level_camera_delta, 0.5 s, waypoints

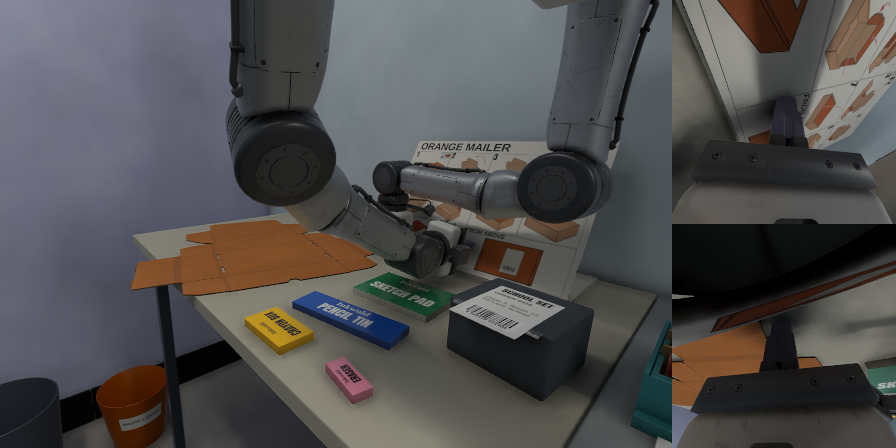R 123 246 767, -3 100 6, 46 7 -88, 0. L 262 200 674, 76 10 64, 16 -99 -4, 0. Base. Camera 260, 0 23 97, 100 -1 0

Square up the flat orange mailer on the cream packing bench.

R496497499500500500500 L506487504498500502500 B500500500
